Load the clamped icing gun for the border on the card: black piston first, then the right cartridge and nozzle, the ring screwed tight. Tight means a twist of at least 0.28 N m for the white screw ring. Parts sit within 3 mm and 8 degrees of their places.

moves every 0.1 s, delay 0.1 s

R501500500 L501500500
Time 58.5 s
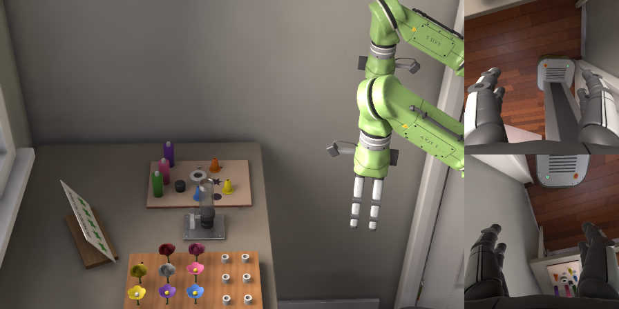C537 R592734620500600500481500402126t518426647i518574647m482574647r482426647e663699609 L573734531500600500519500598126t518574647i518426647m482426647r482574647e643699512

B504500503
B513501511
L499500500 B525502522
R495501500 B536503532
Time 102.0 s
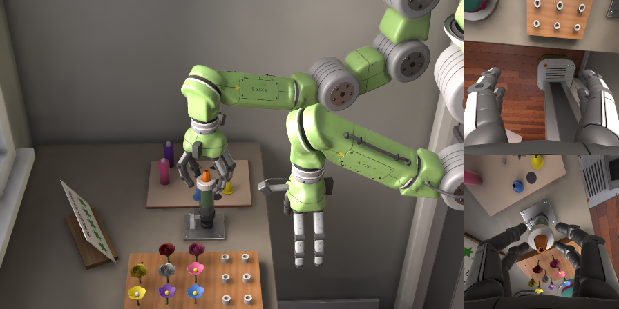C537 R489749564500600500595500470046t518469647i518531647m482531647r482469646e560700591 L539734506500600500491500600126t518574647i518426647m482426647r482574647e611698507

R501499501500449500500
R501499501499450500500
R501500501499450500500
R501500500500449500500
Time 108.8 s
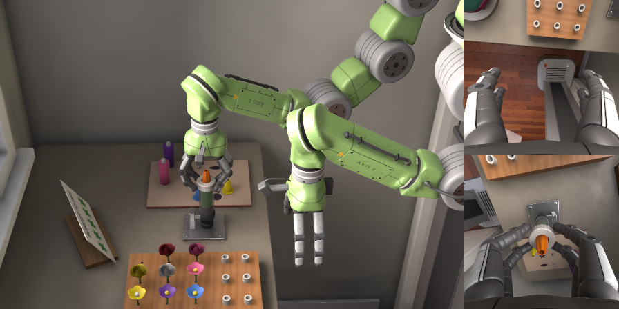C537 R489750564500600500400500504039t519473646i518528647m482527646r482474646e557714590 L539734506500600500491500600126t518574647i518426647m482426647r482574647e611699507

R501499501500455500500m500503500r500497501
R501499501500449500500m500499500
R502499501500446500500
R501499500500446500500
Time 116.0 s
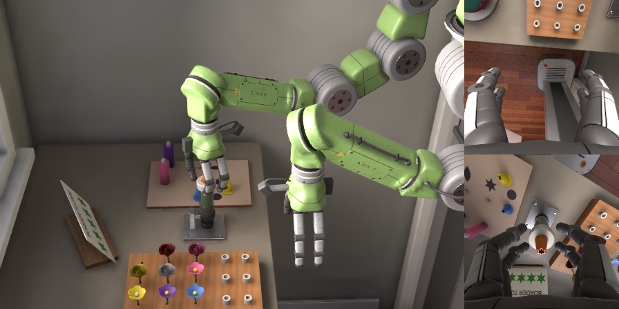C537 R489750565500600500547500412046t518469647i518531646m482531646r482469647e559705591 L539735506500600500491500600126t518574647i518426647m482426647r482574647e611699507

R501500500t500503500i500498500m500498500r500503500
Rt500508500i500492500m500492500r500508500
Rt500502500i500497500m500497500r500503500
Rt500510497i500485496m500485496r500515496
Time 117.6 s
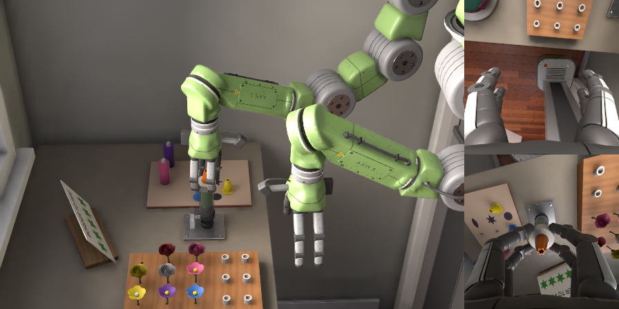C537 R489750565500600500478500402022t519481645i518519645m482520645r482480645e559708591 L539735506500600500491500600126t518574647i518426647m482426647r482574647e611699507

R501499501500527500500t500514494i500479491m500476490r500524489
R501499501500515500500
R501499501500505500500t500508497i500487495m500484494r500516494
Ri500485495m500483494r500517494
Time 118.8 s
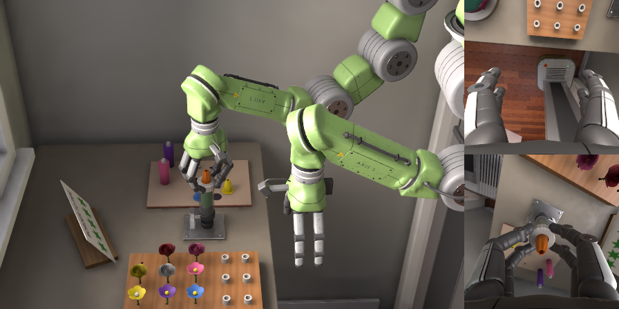C537 R489750565500600500408500461021t519482645i518519645m482520645r482481645e558712590 L539735506500600500491500600126t518574647i518426647m482426647r482574647e611699507

R502499501500518500500t499510496i500484494m500481492r500519492
R502499501500506500500t499507497i501487495m501484494r501516494
Rt499509497i501485495m501482493r501518493
Rt500512495i501481493m501478491r501521491
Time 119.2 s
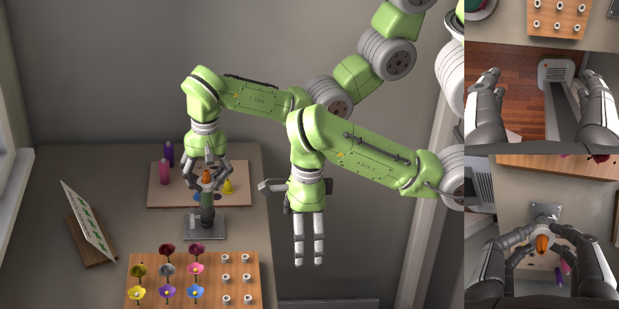C537 R489750564500600500402500483022t519481645i518519645m482520645r482481645e558712590 L539735506500600500491500600126t518574647i518426647m482426647r482574647e611699507

R501499501500502500500t500514494i501477491m501474489r501525489
R501499501500512500500i501478491m501475489r501524489
R502499501500523500500
R502499501500528500500i501479492m501476490r501523490
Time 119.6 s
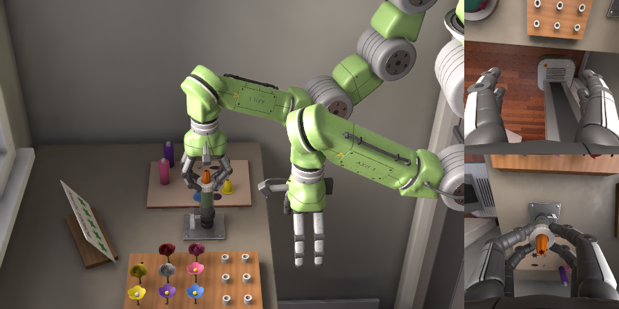C537 R489750564500600500400500495021t519481645i518519645m482520645r482481645e558712590 L539735506500600500491500600126t518574647i518426647m482426647r482574647e611699507

R501499501500527500500t499513495i501480492m501476490r501523490
R502499501500517500500
R502499501500507500500
hold
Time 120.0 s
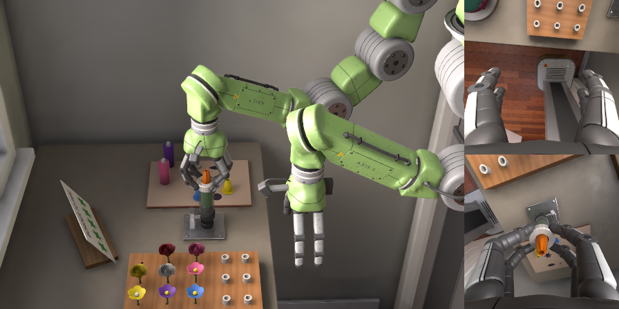C537 R489750564500600500403500524022t518481645i518519645m482520645r482481645e557713590 L539735506500600500491500600126t518574647i518426647m482426647r482574647e611699507

hold
Rt500507498i500490497m500487496r500512496
R502499501500501500500t501500500i500499500m500499500r500501500
Rt500499500i500501500m500501500r500499500
R501499501500501500500t500499500i500501500m500501500r500499500
R501495501t500498500i500502500m500501500r500498500
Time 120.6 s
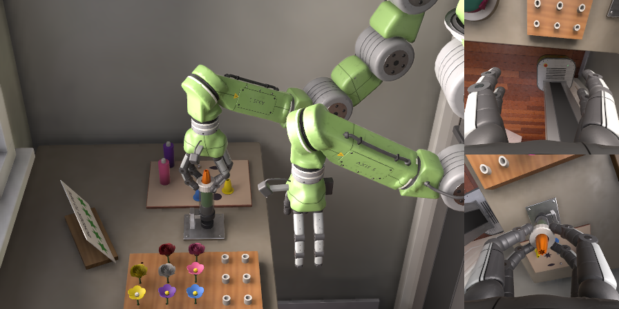C537 R489750564500600500403500523025t519479646i518520646m482523646r482480646e557713590 L539735506500600500491500600126t518574647i518426647m482426647r482574647e611699507

R501488501t500498500i500503500m500501500r500497500
R501477501t500491500i500511500m500508500r500488500
R501468501t500485501i500518500m500515500r500481500
R502465501t500487500i500515500r500485500
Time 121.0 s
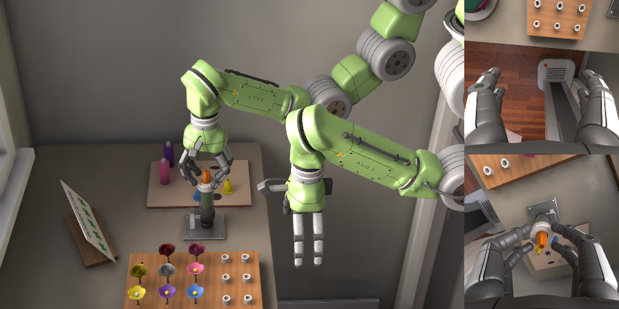C537 R489745565500600500403500524034t518475646i518525646m482526646r482476646e557710590 L538735506500600500491500600126t518574647i518426647m482426647r482574647e611699507

R502464501t500492500r500492500
R500470500i500503500
R500478500r500499501
R500487500
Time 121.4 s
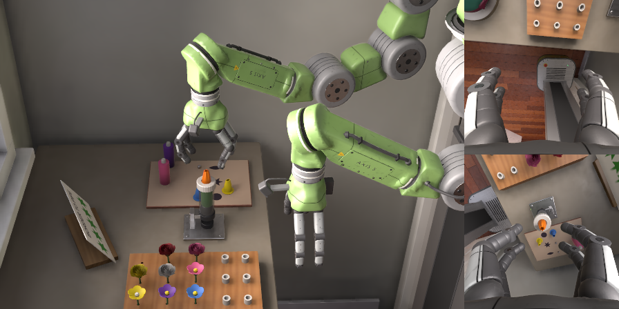C537 R490731565500600500403500524061t518462646i518539646m482538646r482462646e557696590 L539734506500600500491500600126t518574647i518426647m482426647r482574647e611699507

R501494500
R501498500
hold
hold
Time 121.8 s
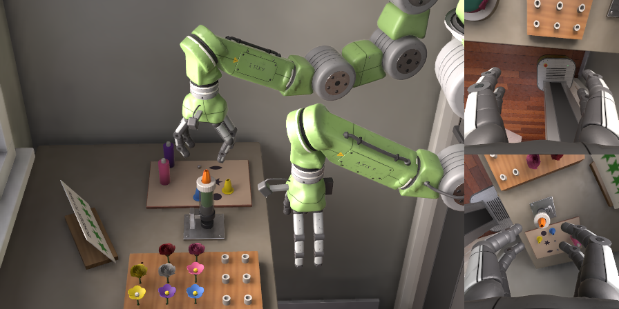C537 R489727565500600500403500524062t518462646i518539646m482539646r482461647e557693590 L539734506500600500491500600126t518574647i518426647m482426647r482574647e611699507

hold
hold
hold
hold
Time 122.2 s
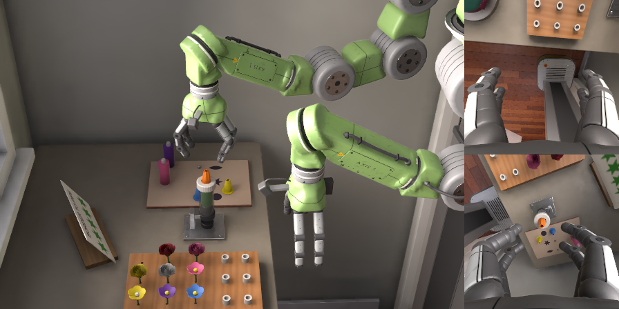C537 R489727565500600500403500524062t518462646i518539646m482539646r482461647e557693590 L539734506500600500491500600126t518574647i518426647m482426647r482574647e611699507

hold
hold
hold
hold
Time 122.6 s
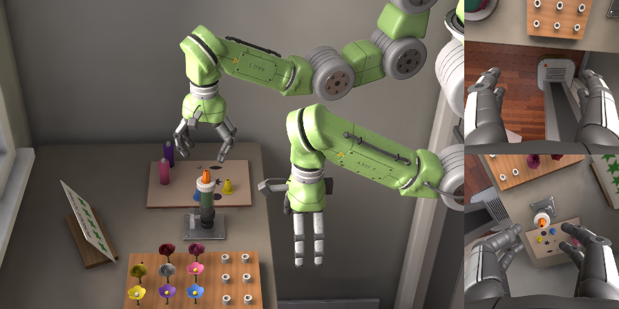C537 R489727565500600500403500524062t518462646i518539646m482539646r482461647e557693590 L539735506500600500491500600126t518574647i518426647m482426647r482574647e611699507

done
